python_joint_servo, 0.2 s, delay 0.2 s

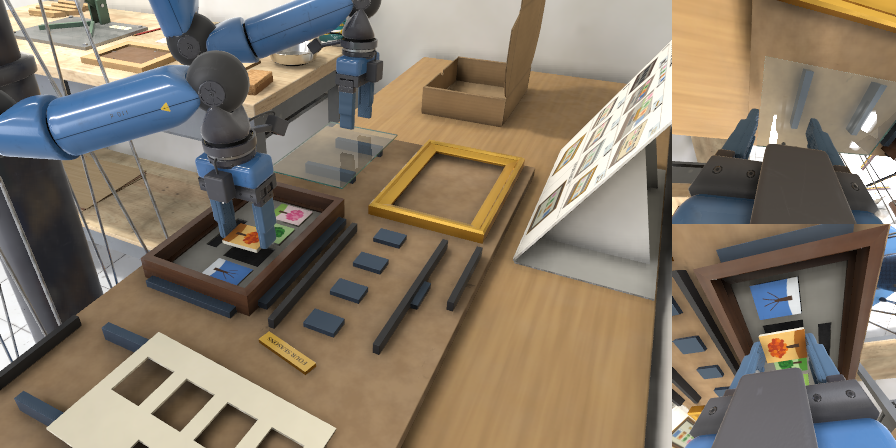R joints -25 8 98 2 -103 116, 452 -31 64, 4 5 -100, -100 0 -4, 59. L joints 29 7 102 4 -111 -28, 421 390 78, 0 -8 -100, 0 -100 8, 69. Torso joints 784. Base. Camera 886 -563 515, -40 74 -55, 88 47 -2
right.servo_j([-0.445, 0.143, 1.709, 0.030, -1.799, 2.018])
right.gripper.move(0.059)
left.servo_j([0.511, 0.116, 1.788, 0.072, -1.940, -0.490])
left.gripper.move(0.069)
torso.move(0.784)
base.move(0.000, 0.000, 0.000)

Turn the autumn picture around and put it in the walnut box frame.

right.servo_j([-0.446, 0.136, 1.670, 0.029, -1.752, 2.027])
right.gripper.move(0.051)
